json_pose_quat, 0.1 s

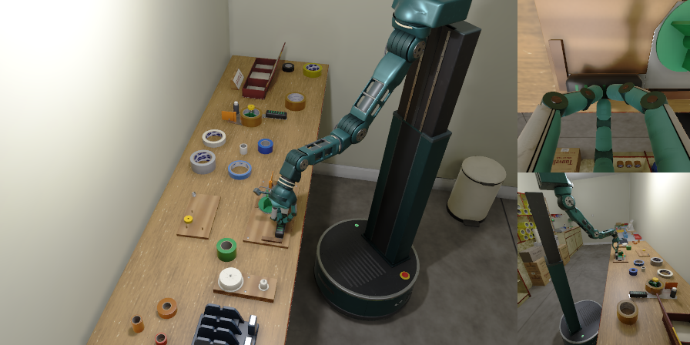R 617 93 66, 0 0 -100, -94 -34 0, 8, tips 0 -11 152, 11 7 152, -11 6 153. Base. Camera 1255 1050 1290, -37 -66 -66, -87 49 1
{"arm": {"position": [0.617, 0.093, 0.066], "rotation": [0.001, 0.820, -0.573, 0.001], "gripper": 0.008, "thumb": [0.000, -0.011, 0.152], "index": [0.011, 0.007, 0.152], "middle": [-0.011, 0.006, 0.153]}, "base": [0.000, 0.000, 0.000]}

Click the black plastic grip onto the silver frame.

{"arm": {"gripper": 0.000, "thumb": [0.000, -0.007, 0.150], "index": [0.007, 0.004, 0.150], "middle": [-0.006, 0.003, 0.150]}}
